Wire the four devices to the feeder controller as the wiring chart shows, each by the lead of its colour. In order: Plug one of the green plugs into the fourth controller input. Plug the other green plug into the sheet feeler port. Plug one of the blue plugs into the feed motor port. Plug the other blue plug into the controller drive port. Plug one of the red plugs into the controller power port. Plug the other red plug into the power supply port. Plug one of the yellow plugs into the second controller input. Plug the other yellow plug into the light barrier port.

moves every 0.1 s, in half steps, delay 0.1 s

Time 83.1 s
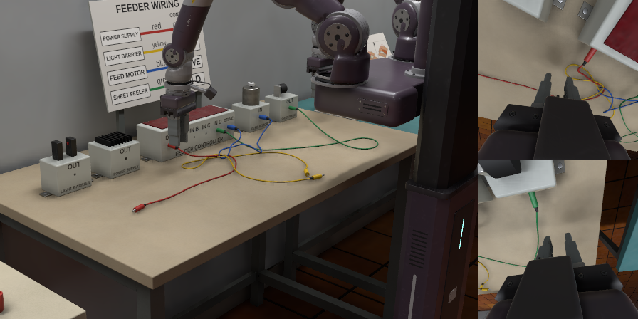C519 R569629783500600500563500577028e587512750 L458631654500600501529500596029e492513644

L470500397498434499500
L470500397500434500500
L469500398500434500500
L469500398498436499500
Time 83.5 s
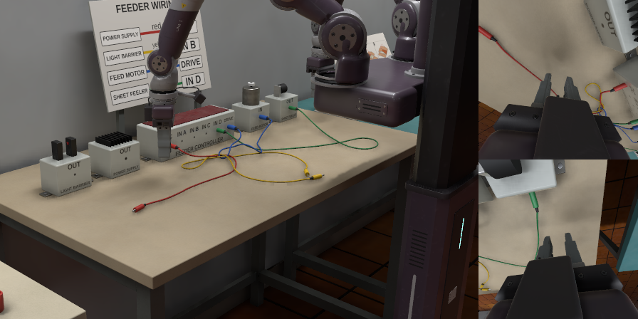C519 R569629783500600500563500577028e587512750 L451631632500600501480499598029e488515628

L469504398497434501500
L471510397497434501500
L476514402497438501500
L483522411497442501500
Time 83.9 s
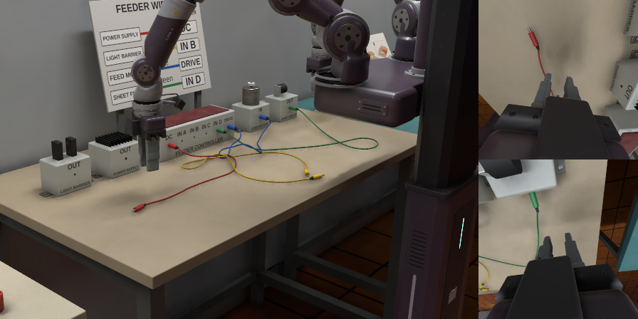C519 R569629782500600500563500577028e587512750 L445633610500600501436500577029e486520615

L487524426499450502500
L491522441499460502500
L495516456498472499500
L497510472498482499500
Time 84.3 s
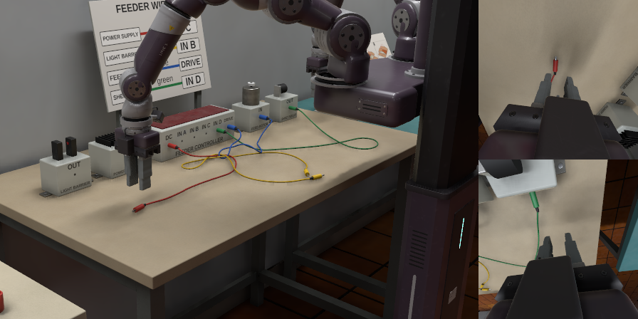C519 R569629782500600500563500577028e587512750 L442638597501600501416500554029e484526606

L499504487499490502500
L502502495
hold
L503498499
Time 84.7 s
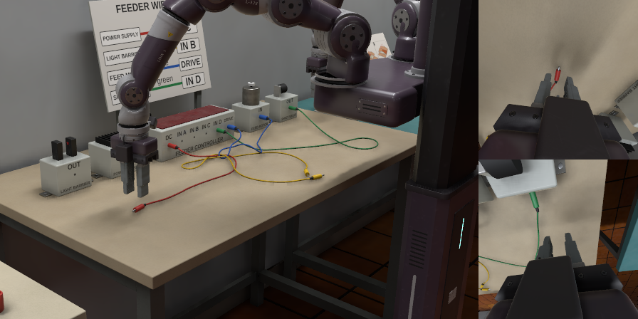C519 R569629782500600500563500577028e587512750 L442639595500600500413500550029e484528605

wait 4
L504498502
hold
hold
L502496501
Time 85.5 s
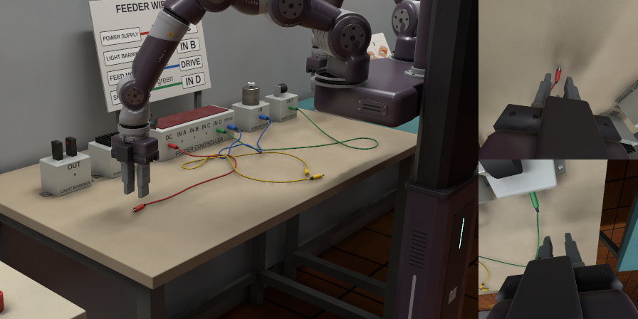C519 R569629782500600500563500577028e587512750 L442639595500600500414500550029e484527605

hold
L502498501
L505506504
L507514508
L510528513
L511538516500502500500
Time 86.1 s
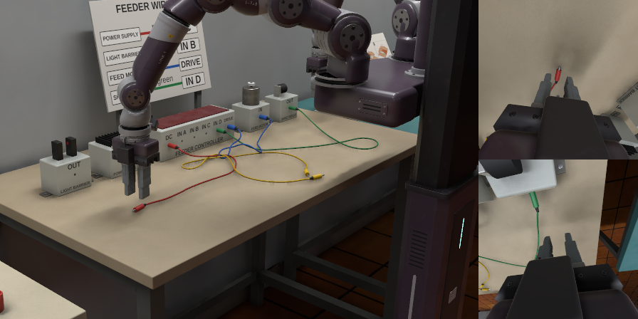C519 R569629782500600500563500577028e587512750 L443642596500600500413500550029e483530606

L507534510
L505528502
L503518499
L503512499
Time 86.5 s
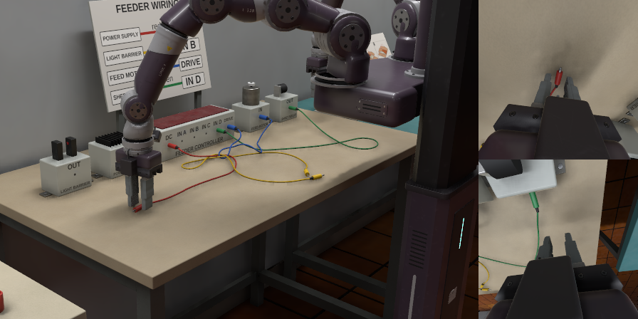C519 R569629782500600500563500577028e587512750 L444649598500600500414500551029e482535606

hold
hold
hold
L503500499500500500500
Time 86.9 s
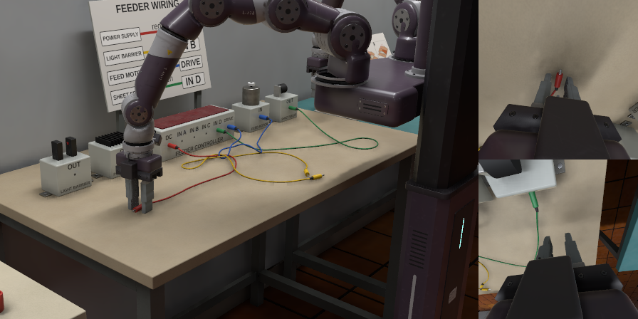C519 R569629783500600500563500577028e587512750 L443650598500600500414500551029e482535606

L503498499500500500472
L503496499
hold
hold
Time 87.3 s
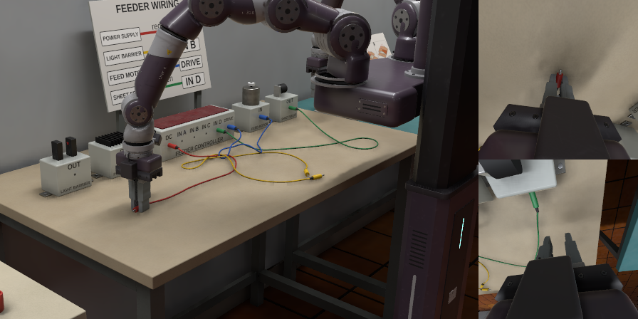C519 R569629782500600500563500577028e587512750 L443650598500600500414500551011e482535606

L502496501
L502488501
L502476501
L503458508500504500500
L503448517500510500500
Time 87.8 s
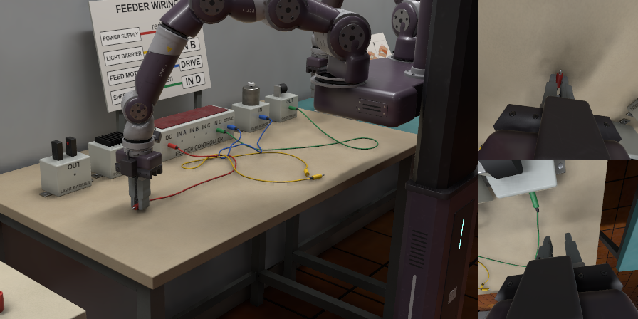C519 R569629782500600500563500577028e587512750 L443645599500600500415500552011e483531607

L506456531500530500500
L508472545501550498500
L507484553501558498500
L506488555500560500500
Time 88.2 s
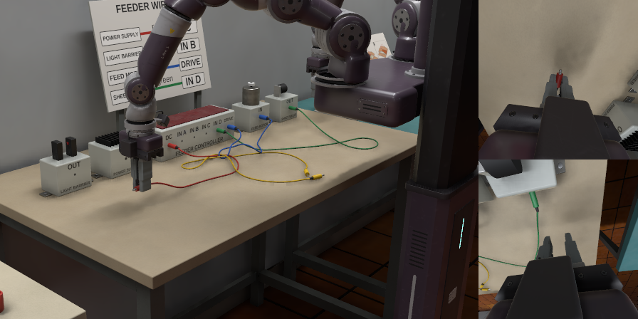C519 R569629783500600500563500577028e587512750 L444638608500600500436500577011e484524613

L506488555500564500500
L507488553502564501500
L509490554502562501500
L508488556500562500500
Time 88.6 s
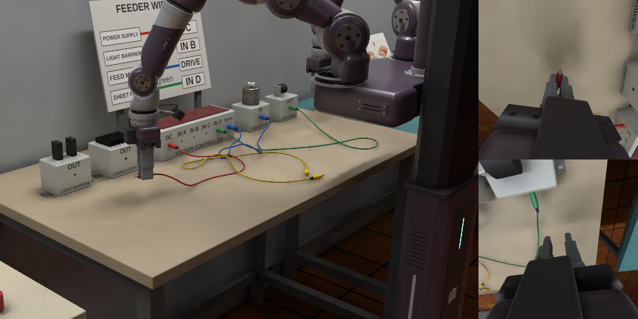C519 R569629783500600500563500577028e587512750 L445636619500600500473500596011e485521621

L508488556501562498500
L506490555501562498500
L501494555500562500500
L495498555502562501500
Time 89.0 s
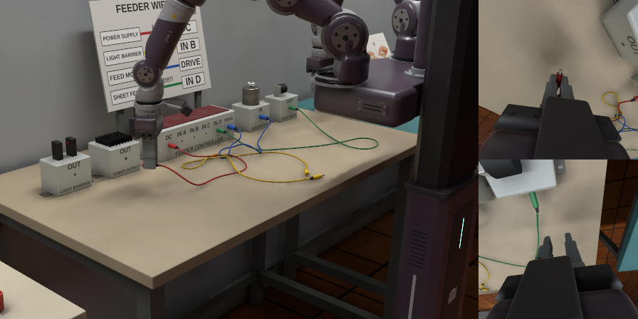C519 R569629783500600500563500577028e587512750 L446634633500600499527501596011e486520630

L480508555502556501500
L464518552502548501500
L462522542500536500500
L466518531500524500500
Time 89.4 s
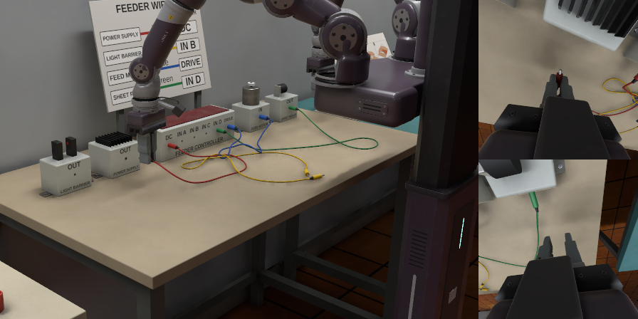C519 R569629783500600500563500577028e587512750 L441637643501600500558500581011e483527636

L476510520501512503500
L486504511501504503500
L493500506
L498500504
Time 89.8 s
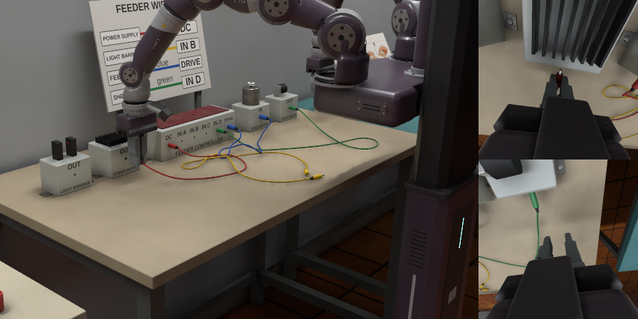C519 R569629783500600500563500577028e587511750 L436640648500600500565500576011e482531638

hold
hold
hold
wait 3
L501498498
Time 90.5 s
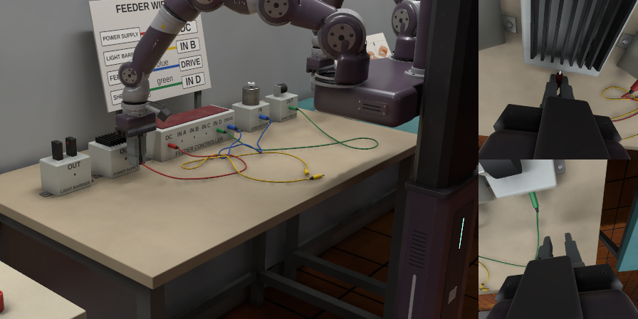C519 R569629783500600500563500577028e587512750 L436640648500600500565500576011e482531638

L500498500
L495498502500502500500
L491496505
L491498505
L493500506
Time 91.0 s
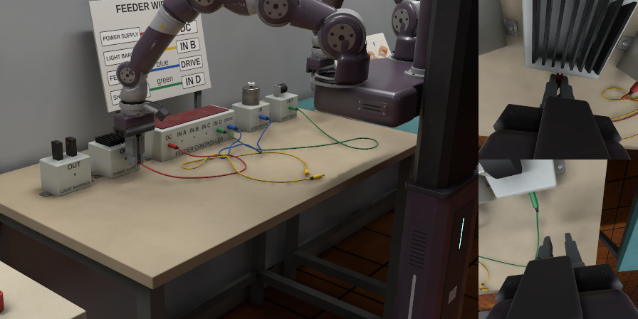C519 R569629783500600500563500577028e587512750 L434640649500600500566500575011e482533639

L495498506
L492496507
L490498509
L486498511
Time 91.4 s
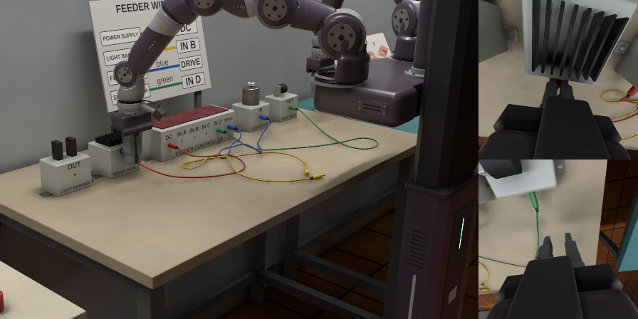C519 R569629782500600500563500577028e587512750 L432640650501600499566500575011e481535640

L484498512
L484498512
L484498511
L491498505
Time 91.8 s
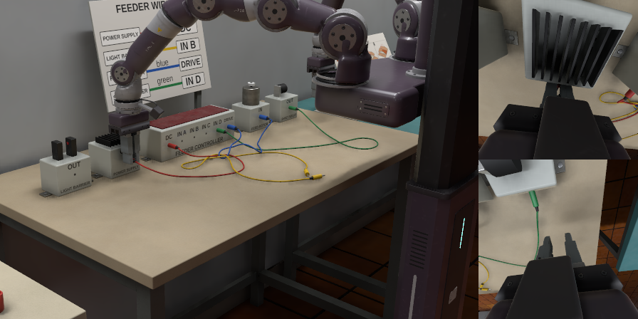C519 R569629782500600500563500577028e587512750 L431640651501600499566500576011e481537640

L497498501
L502498496
L504498495
L506498496
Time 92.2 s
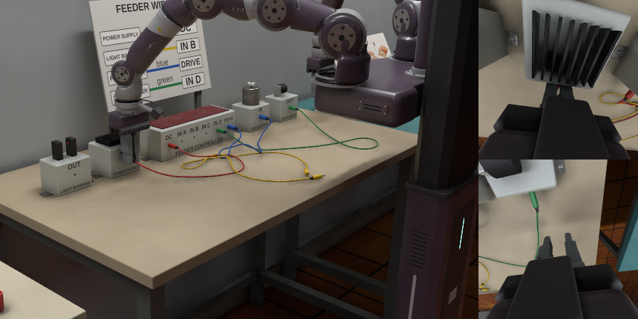C519 R569629783500600500564500577028e587512751 L431640651500600500566500575011e481535640

hold
hold
L506498496501500498517
hold
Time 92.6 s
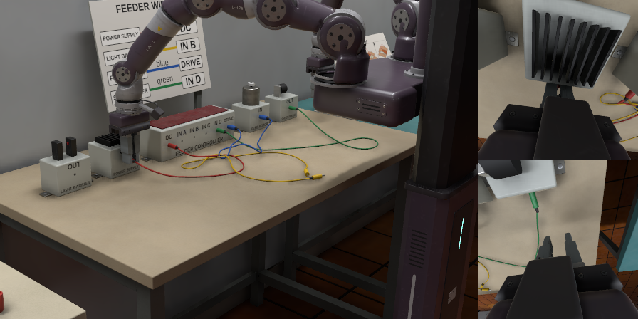C519 R569629783500600500563500577028e588511750 L432640651500600500566500575028e481535640

L503496497
hold
R500496500 L503496499
R503486499 L503488499
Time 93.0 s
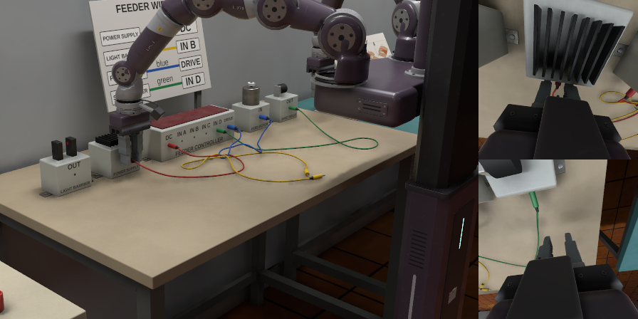C519 R569629783500600500563500577028e587511750 L432640650500600500566500575028e481535639

R505472498500502500500 L506476496
R506450496500504500500 L517462486
R508430493500504500500 L533456480499496502500
R510412491500504500500 L558466482500484500500
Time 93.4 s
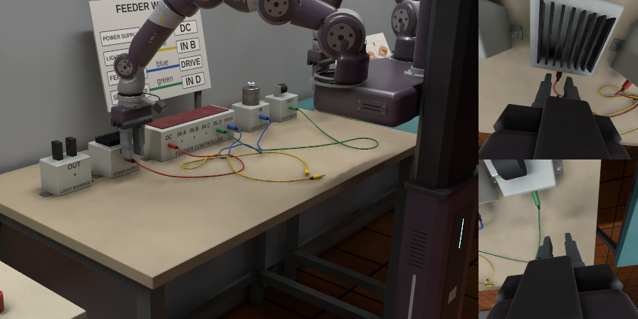C519 R570616782500600500565500576028e590504746 L437632648499600500563500577028e484526638

R510404491498506499500 L575480494501470498500
R510400493498506499500 L579488515500454500500
R510400493498506499500 L575494534498442499500
R510400493498506499500 L573496542499438497500
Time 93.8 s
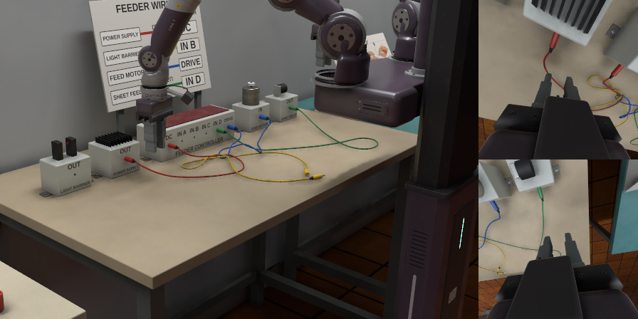C519 R571594781500600501569500573028e596491736 L453630652499600500531500595028e490515641

R508402493498506499500e512480477 L573498542501438498500e519474535
R508414493e520468465 L573498542501440498500e509486519
R508430493500504500500 L572498541501440498500e526482536
R507452494 L572496541500438500500
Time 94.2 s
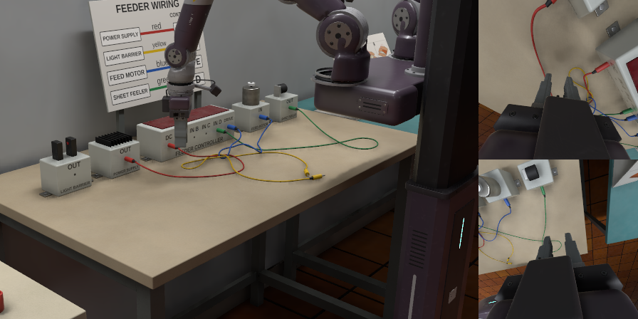C519 R572579780500600501571499570028e601484727 L467630660500600500491500600028e495510648

R503472497 L572496541500438500500
R502488501 L573496542501440498500
R502494501 L572498541501440498500
L572498539501438498500
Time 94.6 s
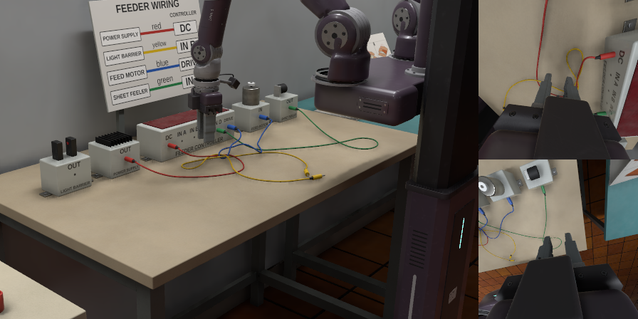C519 R573575780500600500571500570028e602483726 L485629670500600500441500581028e503507657

L572496539501438498500
L572496539500440500500
L570498540500440500500
L572498541503440499500
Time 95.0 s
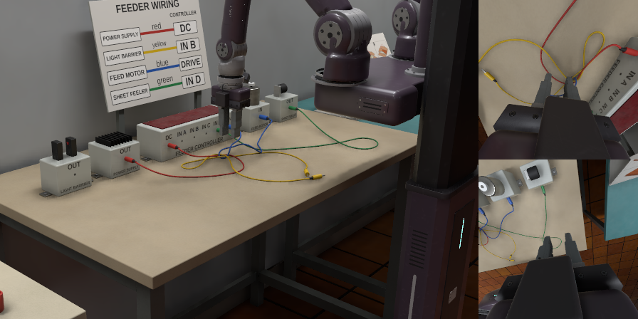C519 R573575780500600500571500570028e602483726 L498629678500600499414500551028e512505666

L570498540503440499500
L564498538500444500500
L558498532500450500500
L548498526501460498500
